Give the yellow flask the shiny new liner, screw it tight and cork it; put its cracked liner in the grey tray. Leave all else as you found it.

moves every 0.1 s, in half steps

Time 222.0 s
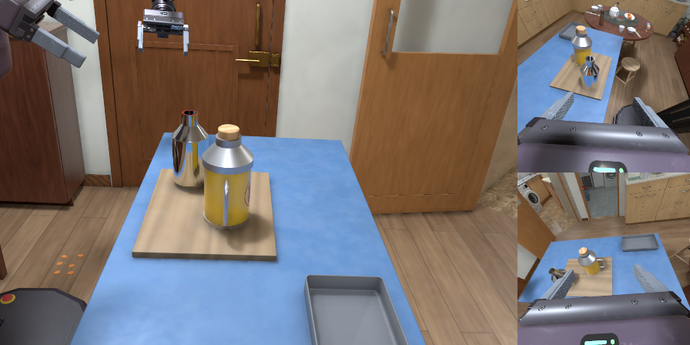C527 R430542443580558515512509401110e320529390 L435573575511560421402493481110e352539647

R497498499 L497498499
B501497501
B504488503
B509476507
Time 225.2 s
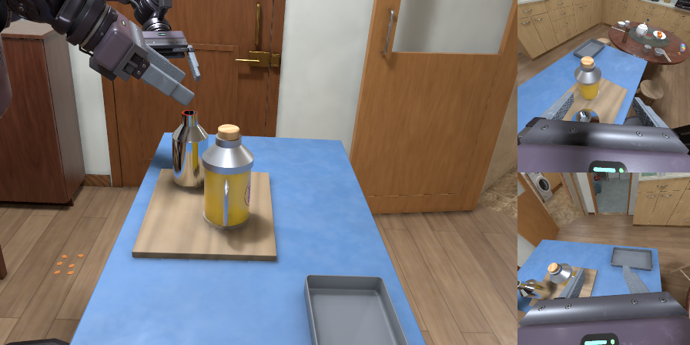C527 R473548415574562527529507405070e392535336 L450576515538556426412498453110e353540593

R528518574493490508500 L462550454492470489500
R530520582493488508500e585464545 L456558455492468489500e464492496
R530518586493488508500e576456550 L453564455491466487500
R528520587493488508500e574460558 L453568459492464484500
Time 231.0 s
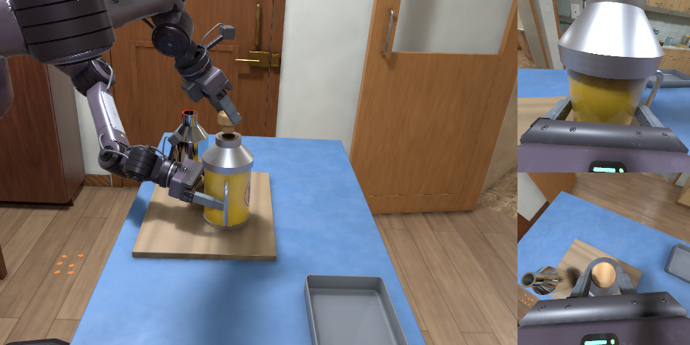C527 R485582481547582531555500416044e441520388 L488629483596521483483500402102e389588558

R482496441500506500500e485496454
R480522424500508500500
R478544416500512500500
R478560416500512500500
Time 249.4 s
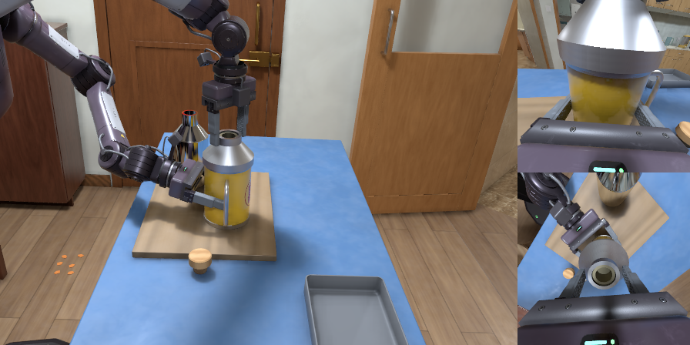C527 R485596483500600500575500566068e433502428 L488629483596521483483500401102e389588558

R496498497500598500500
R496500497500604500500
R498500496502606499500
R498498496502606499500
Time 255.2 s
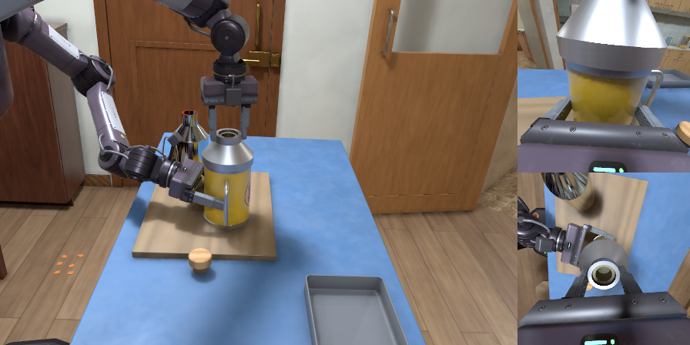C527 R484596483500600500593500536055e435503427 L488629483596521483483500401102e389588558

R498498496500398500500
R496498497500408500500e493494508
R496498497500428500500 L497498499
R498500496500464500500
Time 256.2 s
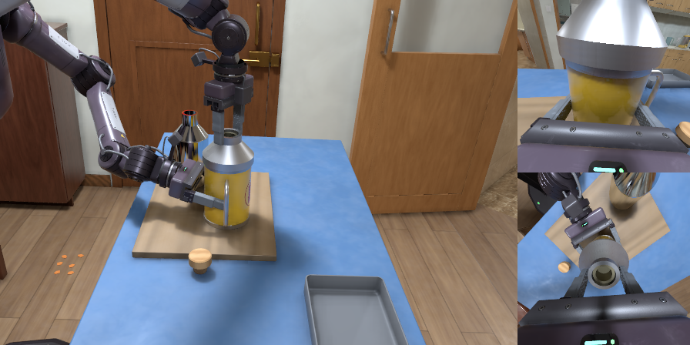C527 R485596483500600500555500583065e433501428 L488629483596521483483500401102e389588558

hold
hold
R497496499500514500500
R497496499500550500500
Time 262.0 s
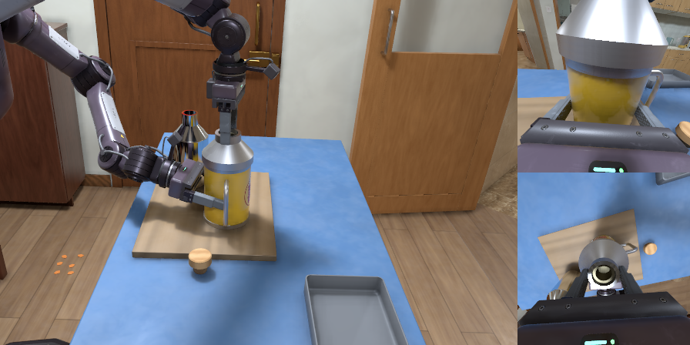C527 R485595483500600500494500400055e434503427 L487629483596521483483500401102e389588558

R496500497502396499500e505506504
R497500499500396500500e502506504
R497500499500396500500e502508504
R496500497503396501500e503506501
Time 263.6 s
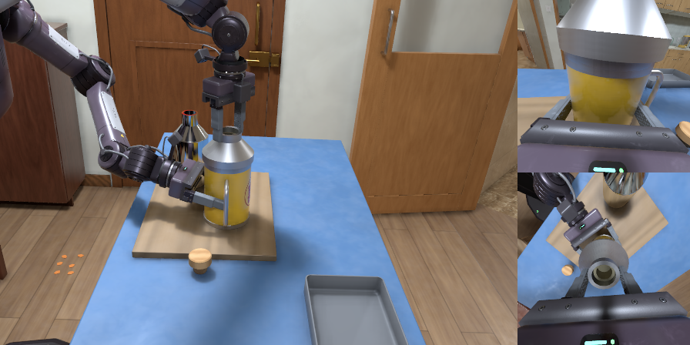C527 R484594483500600500564500577055e432500428 L488629483596521483483500401102e389588558

R497498499
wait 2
R496482497
R496466497
R498450496
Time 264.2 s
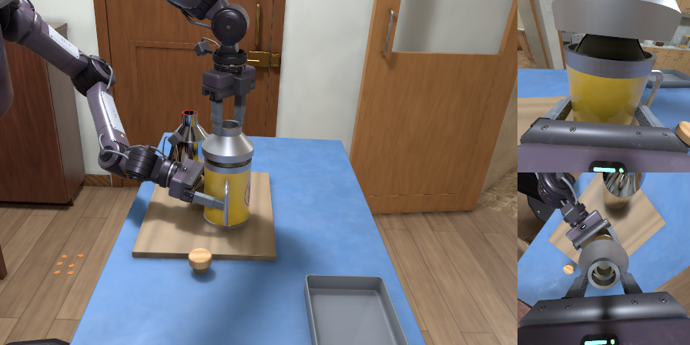C527 R484589483500600500564500577055e431498428 L488629483596521483483500401102e389588558

R499440494
R502438478500506500500
R505446459500516500500
R511464435501526502500
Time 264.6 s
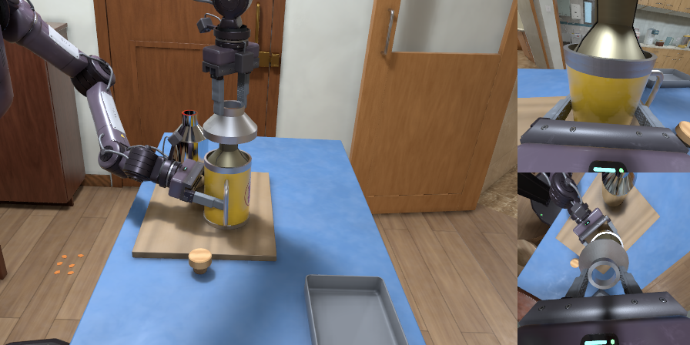C527 R486577477500600500570499571055e428492425 L488629483596521483483500402102e389588558

R514482420501532502500
R514500416500534500500
R513514418500536500500e523520440
R514524420500536500500e527530440
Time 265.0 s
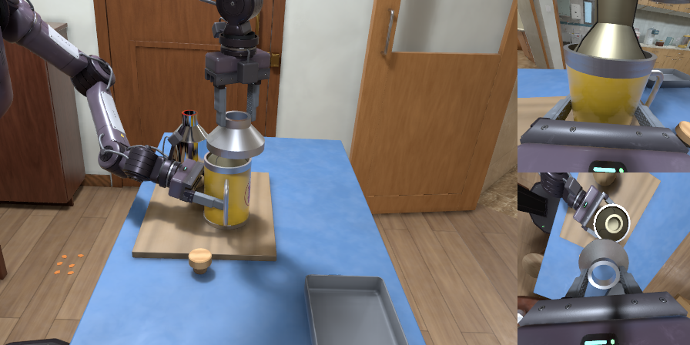C527 R490578459500600501587499550055e430492411 L488629483596521483483500402102e389588558

R515534422498536501500e522532448
R512542428498536501500e521538450
R510548434500536500500e522542452
R510556438499536498500
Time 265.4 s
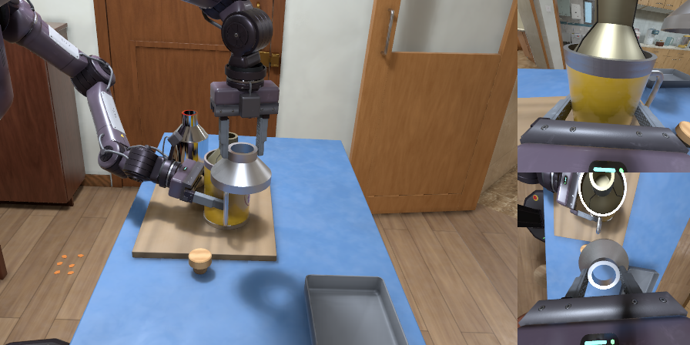C527 R493589443500600501597500524055e434499398 L488629483596521483483500401102e389588558

R509562445499534498500
R507566453500534500500
R505572459500536500500e520558474
R505576466500536500500e520564478
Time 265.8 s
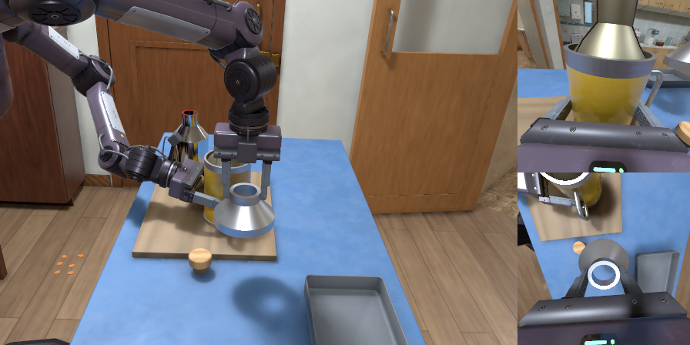C527 R495605433500600500600500496055e438509390 L488629483596521483483500401102e389588558

R503578471500536500500
R501578481500536500500
R501580486499534498500e515564494
R499582489499526498500e514564501
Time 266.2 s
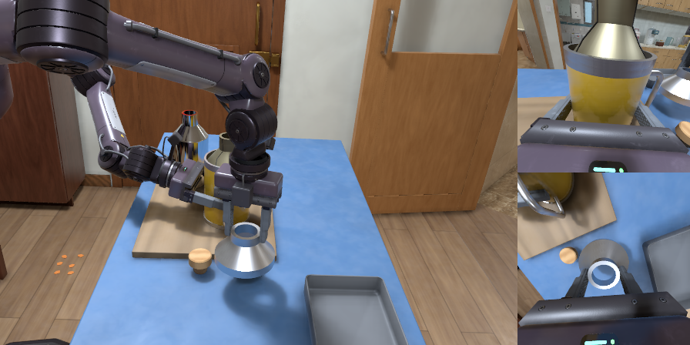C527 R496623429500600500595500470055e441522387 L488629483596521483483500401102e389588558

R499580494502520499500e511554508
R497558499e508542511
R496536500
R498524501
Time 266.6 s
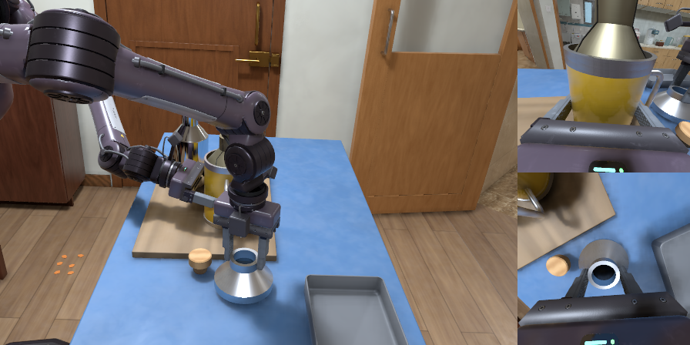C527 R496635428500600501593500464055e442531387 L488629483596521483483500401102e389588558

R497518499
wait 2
R498500501
hold
R498500501500500500511
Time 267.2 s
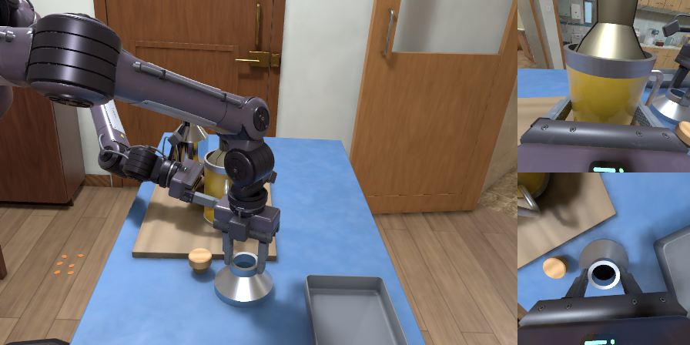C527 R496637428500600501593500464055e443532388 L488629483596521483483500401102e389588558

hold
hold
hold
hold
hold
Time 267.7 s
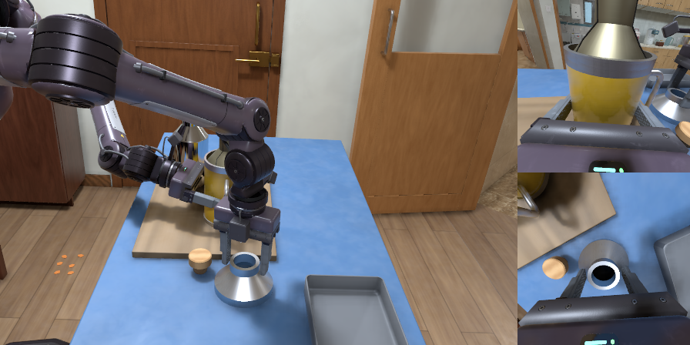C527 R496637428500600501593500464066e443532388 L488629483596521483483500401102e389588558

R496494500
R496482500
R496466505502502499500
R492444520509504495500
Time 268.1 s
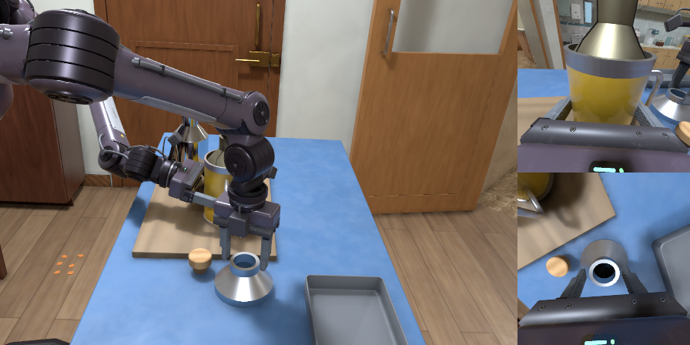C527 R496634429500600501593500464066e442530387 L488629483596521483483500401102e389588558

R486426537518506491500
R481418553523510488500
R479418563526512486500
R479422570528510485500
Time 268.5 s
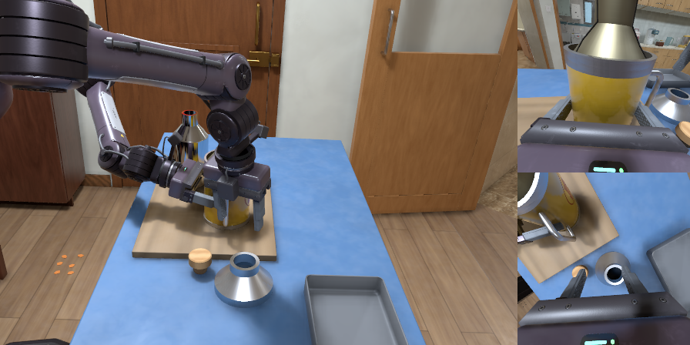C527 R493617440510598517590498457066e437525375 L488629482596521483483500401102e389588558

R477424576528510485500
R476428578528512485500
R477432580528512485500e490492485
R476434583528510485500
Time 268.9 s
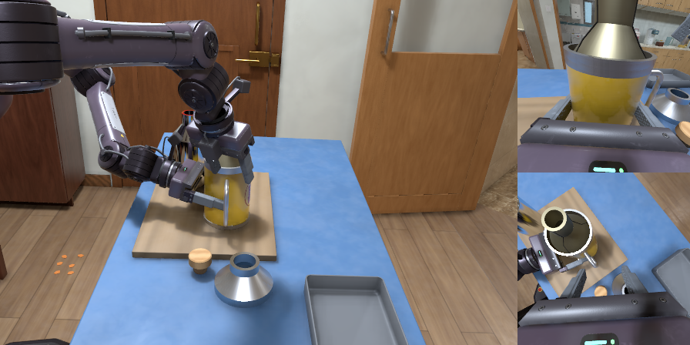C527 R488601457524590536586498449066e433523369 L488629482596521483483500401102e389588558

R475438586528510485500
R478452586526510486500
R482466585523508488500
R490492566516506492500
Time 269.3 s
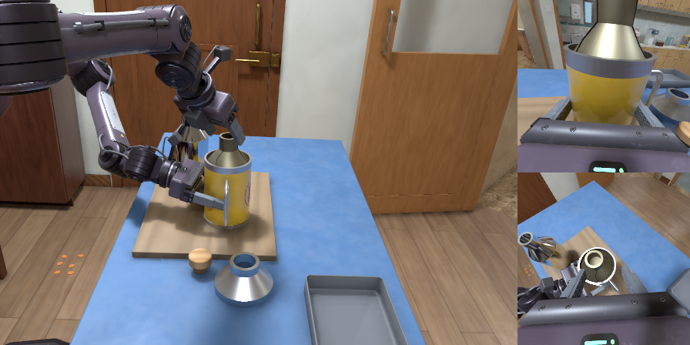C527 R484590476536578551582500442066e434524371 L488629482596521483483500401102e389588558

R497518545509504495500
R502530526
R505530513
R504526507
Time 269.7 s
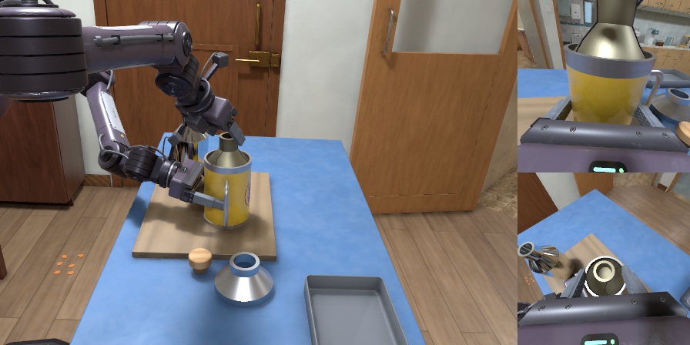C527 R484595483539575553581500441066e438527375 L488629482596521483483500401102e389588558

R503522505
R499512503
hold
R497498499
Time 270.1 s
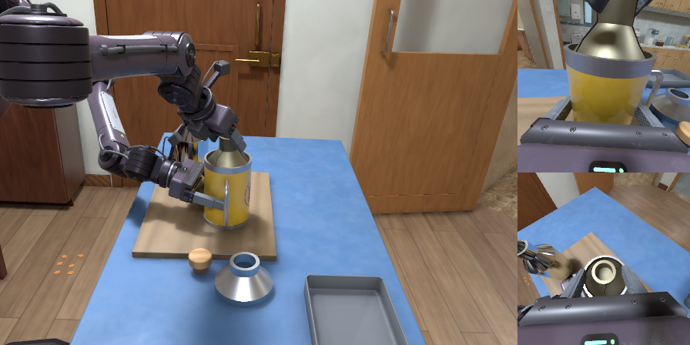C527 R485599484539575553581500441066e438529376 L488629482596521483483500401102e389588558

hold
hold
hold
R498498501
R497498504
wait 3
R498498501500500500460
R498498501500500500460
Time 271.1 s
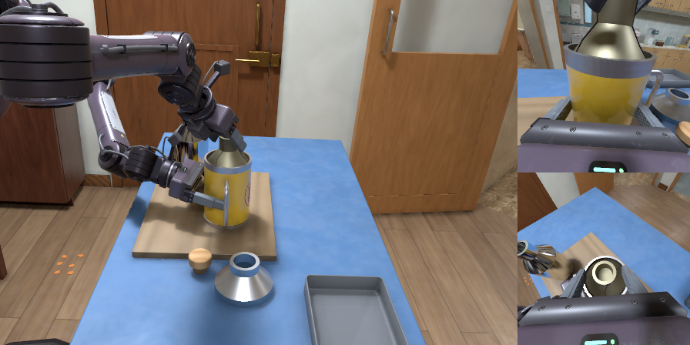C527 R485599484539575553581500441066e438529377 L488629482596521483483500401102e389588558

R497498499500500500460
Re500492504
R497498499500500500460
R496498502500500500461
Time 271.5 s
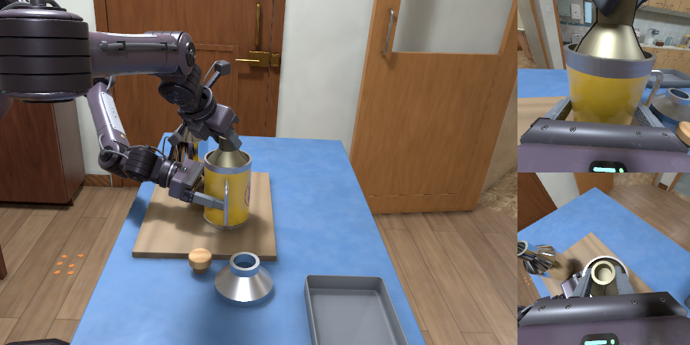C527 R485599484539575553581501441039e438528377 L488629482596521483483500401102e389588558

hold
hold
R497490499
R497474499
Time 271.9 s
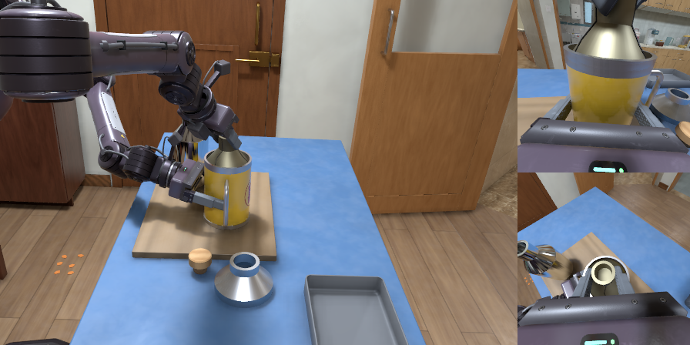C527 R485598484538576553581501441039e438528377 L488629483596521483483500401102e389588558

R498446501
R497420499
R497404499
R498400501
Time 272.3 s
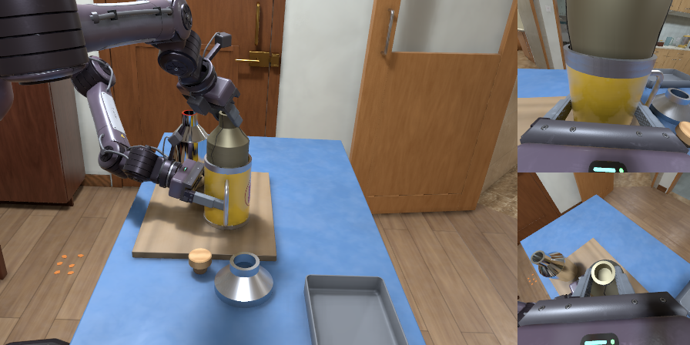C527 R485583484538576553581501441039e437521376 L488629483596521483483500401102e389588558

R498400501
R498402501e491460505
R501412497e490462503
R507430487e489470501
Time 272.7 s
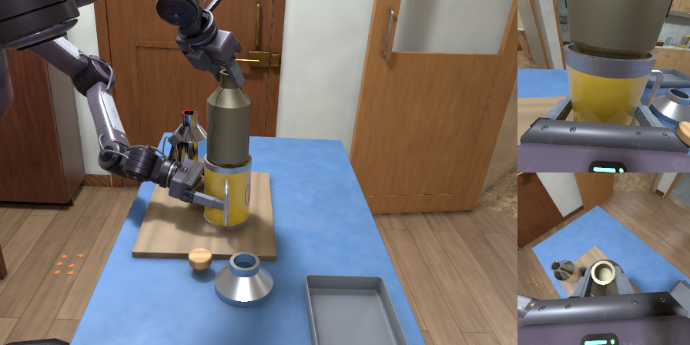C527 R485562484538576553581501441039e434512377 L488629483596521483483500401102e389588558

R522452468501506497500
R543472441501516497500
R558488422500524500500
R567502412500530500500
